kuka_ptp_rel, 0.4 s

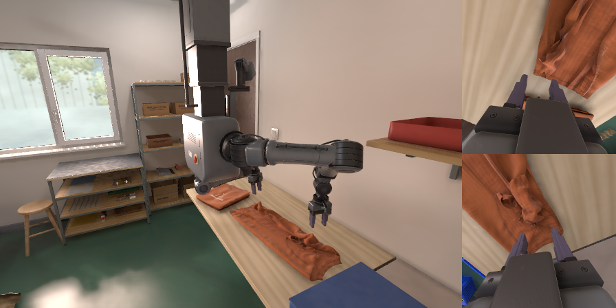R joints 97 51 -123 110 -57 -6 72, 436 -273 954, 6 6 -100, 96 -28 4, 52. L joints -6 6 -9 119 18 -105 -79, 405 230 929, 13 -1 -99, -94 -31 -12, 47. Torso joints 523. Base. Camera -357 -954 1587, 42 87 -27, 90 -44 -2

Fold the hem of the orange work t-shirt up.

R: PTP_REL {A1 -1.24, A2 -3.10, A3 0.97, A4 -4.32, A5 -2.72, A6 2.23, A7 -14.82}
L: PTP_REL {A1 3.28, A2 -0.66, A3 0.88, A4 -3.71, A5 -2.80, A6 -4.65, A7 -6.15}
SET_torso({t1 1.2})
